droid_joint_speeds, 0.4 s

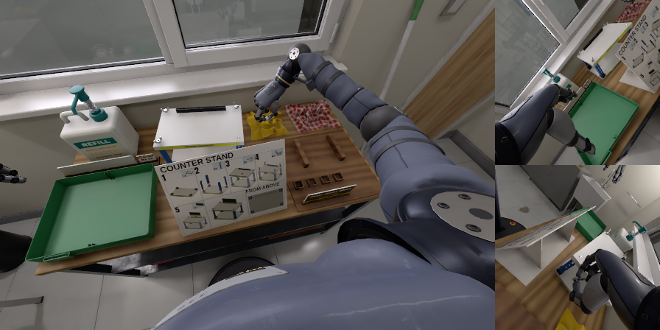R joints 60 41 -51 66 99 -90 -79, 576 -265 251, 0 -1 -100, -11 99 -1, 2, tips 18 34 106, 18 57 108, 7 45 63, -10 42 56, -22 42 51. L joints 86 99 -79 117 102 -60 -13, 421 410 382, 0 0 -100, -86 50 0, 96, tips 15 12 123, 21 -104 125, 4 -106 125, -13 -107 121, -28 -104 102. Torso joints 798. Base. Head -20 57. Camera 116 -24 737, 51 -19 -84, -34 -94 0

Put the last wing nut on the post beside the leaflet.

[-0.02, -0.31, -0.18, 0.12, -0.15, 0.29, 0.33, 1.00, 0.000, 0.000, 0.000, 0.000, 0.000, 0.000, 0.000, 0.000, 0.000, 0.000, 0.000, 0.000, 0.000, 0.000, 0.000, 0.00, 0.00, 0.00, 0.00, 0.00, 0.00, 0.00, 0.01, 0.000, 0.000, 0.000, 0.000, 0.000, 0.000, 0.000, 0.000, 0.000, 0.000, 0.000, 0.000, 0.000, 0.000, 0.000, 0.001, 0.000, 0.000, 0.000, 0.00, 0.00]
